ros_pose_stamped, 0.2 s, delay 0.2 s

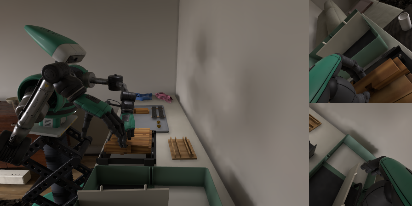R 401 -524 297, -1 0 -100, 100 -2 -1, 96, tips 15 -12 123, 21 106 124, 4 106 125, -13 107 122, -28 104 102. L 434 -279 124, 3 -1 -100, 7 100 0, 24, tips 15 -27 124, 24 -66 125, 6 -66 125, -10 -42 56, -22 -41 51. Base. Camera 541 -1058 566, 4 95 -30, 100 -4 0
right_pose: {position: {x: 0.4006, y: -0.5236, z: 0.2969}, orientation: {x: -0.712, y: -0.702, z: 0.002, w: 0.002}}
right_gripper: {position: 0.0960}
right_thumb: {thumb_x: 0.0150, thumb_y: -0.0121, thumb_z: 0.1230}
right_index: {index_x: 0.0211, index_y: 0.1057, index_z: 0.1242}
right_middle: {middle_x: 0.0040, middle_y: 0.1063, middle_z: 0.1253}
right_ring: {ring_x: -0.0125, ring_y: 0.1067, ring_z: 0.1216}
right_little: {little_x: -0.0281, little_y: 0.1044, little_z: 0.1022}
left_pose: {position: {x: 0.4336, y: -0.2786, z: 0.1244}, orientation: {x: 0.034, y: 0.999, z: -0.003, w: 0.017}}
left_gripper: {position: 0.0242}
left_thumb: {thumb_x: 0.0153, thumb_y: -0.0268, thumb_z: 0.1241}
left_index: {index_x: 0.0240, index_y: -0.0660, index_z: 0.1252}
left_middle: {middle_x: 0.0061, middle_y: -0.0660, middle_z: 0.1254}
left_ring: {ring_x: -0.0098, ring_y: -0.0421, ring_z: 0.0560}
left_little: {little_x: -0.0219, little_y: -0.0415, little_z: 0.0508}
base: {forward: 0.0000, left: 0.0000, turn_left: 0.000}

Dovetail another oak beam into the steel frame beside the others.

right_pose: {position: {x: 0.4004, y: -0.5235, z: 0.2970}, orientation: {x: -0.712, y: -0.702, z: 0.002, w: 0.002}}
right_thumb: {thumb_x: 0.0149, thumb_y: -0.0120, thumb_z: 0.1231}
right_index: {index_x: 0.0211, index_y: 0.1056, index_z: 0.1243}
right_ring: {ring_x: -0.0126, ring_y: 0.1067, ring_z: 0.1216}
left_pose: {position: {x: 0.4325, y: -0.2778, z: 0.1143}, orientation: {x: 0.030, y: 0.999, z: -0.004, w: 0.030}}
left_gripper: {position: 0.0094}
left_thumb: {thumb_x: 0.0179, thumb_y: -0.0534, thumb_z: 0.1144}
left_index: {index_x: 0.0215, index_y: -0.0521, index_z: 0.1203}
left_middle: {middle_x: 0.0054, middle_y: -0.0511, middle_z: 0.1193}
left_ring: {ring_x: -0.0099, ring_y: -0.0414, ring_z: 0.0563}
left_little: {little_x: -0.0213, little_y: -0.0410, little_z: 0.0512}
base: {forward: -0.0001, left: 0.0000, turn_left: 0.000}
